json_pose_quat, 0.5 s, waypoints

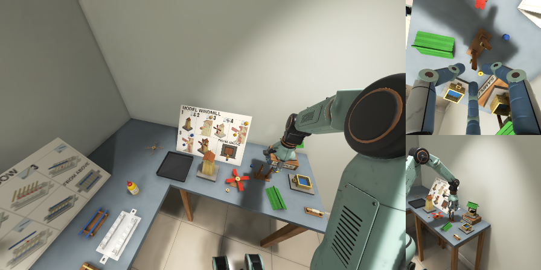R 419 -165 137, -1 0 -100, 94 -34 -1, 32, tips 0 -24 147, 21 12 147, -21 12 147. Base. Camera 57 206 702, 72 -3 -69, -5 -100 0
{"arm": {"position": [0.419, -0.165, 0.137], "rotation": [0.002, -0.819, -0.574, 0.003], "gripper": 0.032, "thumb": [0.000, -0.024, 0.147], "index": [0.021, 0.012, 0.147], "middle": [-0.021, 0.012, 0.147]}, "base": [0.000, 0.000, 0.000]}

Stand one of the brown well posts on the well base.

{"arm": {"position": [0.419, -0.166, 0.119], "rotation": [0.003, -0.818, -0.575, 0.002], "gripper": 0.019, "thumb": [0.000, -0.019, 0.145], "index": [0.016, 0.009, 0.145], "middle": [-0.016, 0.009, 0.145]}}
